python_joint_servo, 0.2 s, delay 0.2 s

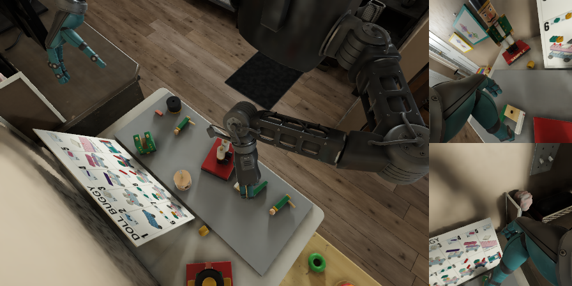R joints 78 53 -48 101 71 -93 92, 596 -246 345, 13 58 -80, 76 -58 -30, 96, tips 15 -12 123, 21 106 124, 4 106 125, -13 107 122. L joints 94 45 -104 120 65 -104 123, 456 208 100, -15 2 -99, -62 -78 7, 83, tips 15 2 124, 24 -96 125, 7 -96 126, -10 -40 66. Torso joints 304. Base. Camera 716 308 817, -36 -31 -88, -67 74 2
right.servo_j([1.366, 0.930, -0.842, 1.769, 1.231, -1.619, 1.611])
right.gripper.move(0.096)
right.move_thumb(0.015, -0.012, 0.123)
right.move_index(0.021, 0.106, 0.124)
right.move_middle(0.004, 0.106, 0.125)
right.move_ring(-0.013, 0.107, 0.122)
left.servo_j([1.643, 0.789, -1.807, 2.102, 1.127, -1.819, 2.148])
left.gripper.move(0.083)
left.move_thumb(0.015, 0.002, 0.124)
left.move_index(0.024, -0.096, 0.125)
left.move_middle(0.007, -0.096, 0.126)
left.move_ring(-0.010, -0.040, 0.066)
torso.move(0.304)
base.move(0.000, 0.000, 0.000)

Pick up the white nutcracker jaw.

right.servo_j([1.364, 0.931, -0.841, 1.771, 1.231, -1.618, 1.611])
left.servo_j([1.724, 0.672, -1.954, 1.954, 1.317, -1.836, 2.401])
left.move_index(0.024, -0.095, 0.125)
left.move_middle(0.007, -0.096, 0.125)
torso.move(0.305)
